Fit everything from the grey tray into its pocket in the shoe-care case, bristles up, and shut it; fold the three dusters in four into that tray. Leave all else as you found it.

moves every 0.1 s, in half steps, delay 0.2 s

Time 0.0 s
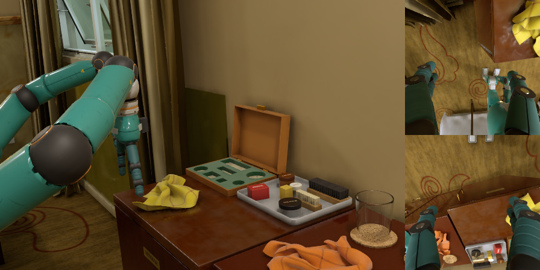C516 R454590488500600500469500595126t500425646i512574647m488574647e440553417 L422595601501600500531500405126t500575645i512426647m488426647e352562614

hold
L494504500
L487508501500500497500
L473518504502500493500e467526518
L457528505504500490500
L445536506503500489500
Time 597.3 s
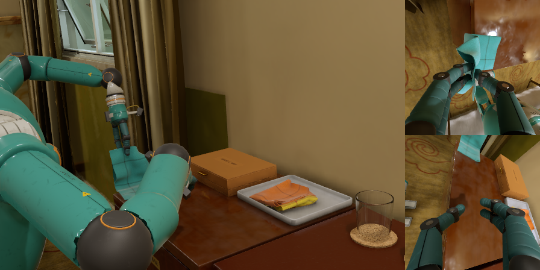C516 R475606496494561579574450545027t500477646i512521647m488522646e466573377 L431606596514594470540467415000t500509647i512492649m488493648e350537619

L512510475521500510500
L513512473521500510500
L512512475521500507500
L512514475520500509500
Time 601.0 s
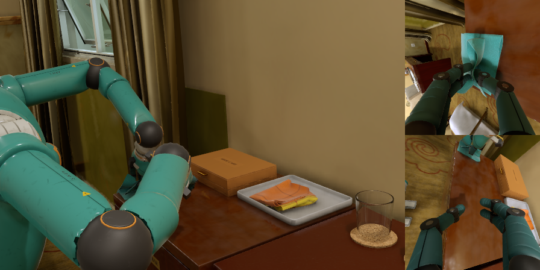C516 R475606496494561579574450545027t500477646i512521647m488522646e466573377 L442624574473577558533564431000t500508647i512492649m488493648e417543591

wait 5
Lt500486493i500514493m500511495
Lt500497496i500504496m500501497
Lt500509499i500492498m500491499
Lt500513499i500488498m500488499
Lt500514500i500486499m500487500
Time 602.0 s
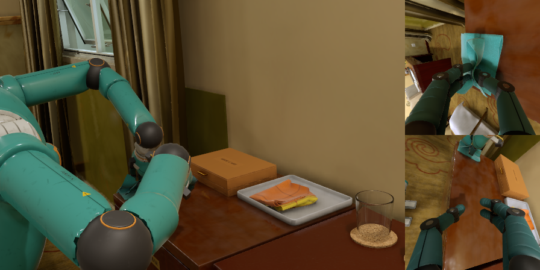C516 R475606496494561579574450545027t500477646i512521647m488522646e466573377 L442624574473577558533564431000t500508646i512492649m488492647e417543591

Lt500507500i500492500m500493500
Li500497500
hold
Lt500499500
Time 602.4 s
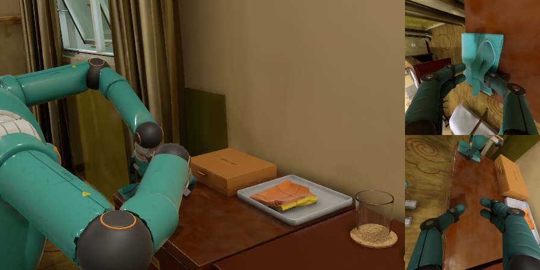C516 R475606496494561579574450545027t500477646i512521647m488522646e466573377 L442624574473577558533564431025t500522645i512480646m488480646e417543591

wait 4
L500498497
L501498496
L503496492
L506496489
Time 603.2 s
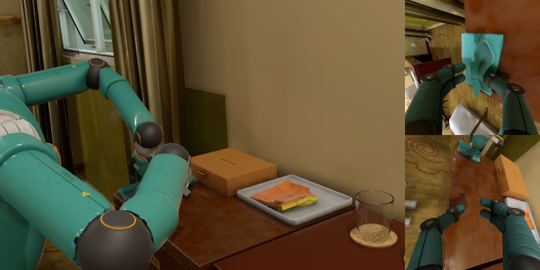C516 R475606496494561579574450545027t500477646i512521647m488522646e466573377 L442624574473577558533564431024t500521645i512480646m488480646e417543590

L507494485e510488485
L507492485497500500500e512480480
L506488486496500499500e504478490
L507486487494500497500e502478493
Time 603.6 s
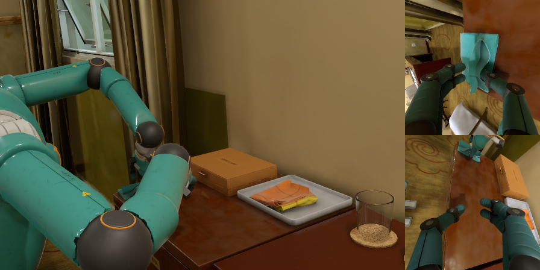C516 R475606496494561579574450545027t500477646i512521647m488522646e466573377 L443623571473577558533564431024t500521645i512480646m488480646e418542588

L506486489492500497500
L506484489492500497500
L504486490492500497500
L506488492493500496500
